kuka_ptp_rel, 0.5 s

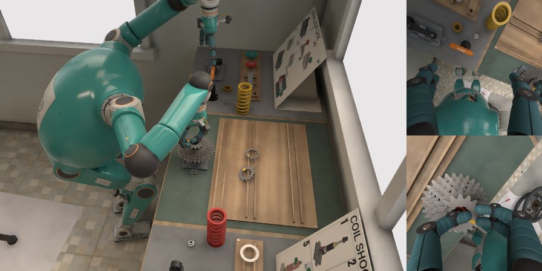R joints 127 116 -63 132 -54 114 30, 297 -363 93, -20 -11 -97, -91 -36 23, 5, tips 0 -12 129, 12 9 130, -12 9 129. L joints 157 33 -66 71 -62 115 -8, 438 -53 251, 0 0 -100, 0 -100 0, 126, tips 0 75 145, 12 -74 147, -12 -74 147. Torso joints 259. Base. Camera 162 -1197 958, 16 70 -70, 98 -22 0

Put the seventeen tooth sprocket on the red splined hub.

R: PTP_REL {A1 -0.07, A2 1.52, A3 0.03, A4 0.70, A5 -0.69, A6 -1.23, A7 -2.84}
R: GRIP(0.5)
R: SET_thumb({thumb_x 0.0, thumb_y 1.8, thumb_z -0.1})
R: SET_index({index_x 0.0, index_y -1.2, index_z -0.2})
R: SET_middle({middle_x 0.0, middle_y -1.3, middle_z -0.1})
